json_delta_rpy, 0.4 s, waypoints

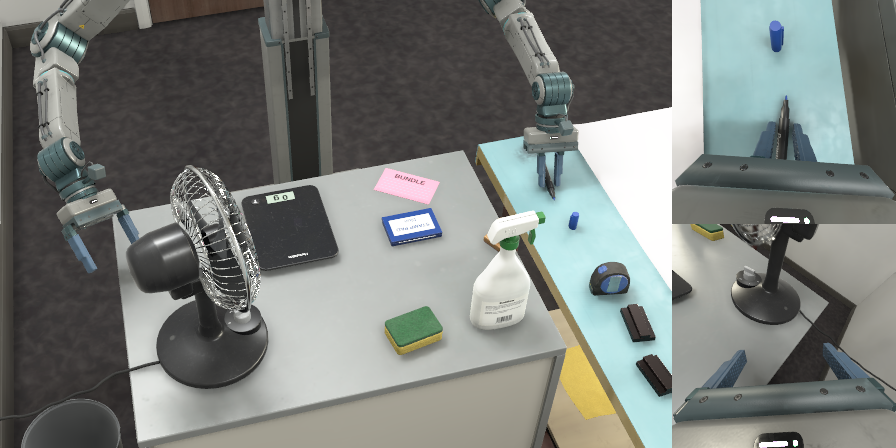R 597 -501 946, 73 31 -61, 59 -73 34, 110. L 496 451 817, 41 -7 -91, -17 -99 0, 24. Camera 1860 -353 2239, -68 16 -71, 24 97 -2

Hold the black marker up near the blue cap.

{"right": {"position": {"x": 0.2, "y": 0.1, "z": -0.2}}, "left": {"rotation": {"roll": -0.5, "pitch": -0.2, "yaw": 0.5}, "grip": 0.00}}
